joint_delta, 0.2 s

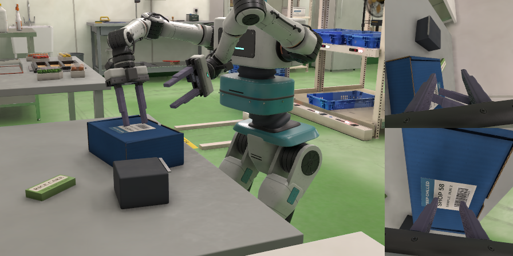R joints 102 3 -109 51 -54 69 132, 581 45 122, 0 34 -94, -100 1 0, 51. L joints 116 10 -123 132 42 -108 45, 489 115 205, 92 25 -30, 31 0 95, 60. Torso joints 296. Base. Camera 1236 1295 473, -55 -79 -26, -82 57 0

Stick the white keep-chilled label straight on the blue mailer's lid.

R496508496522496486508500 B500500500
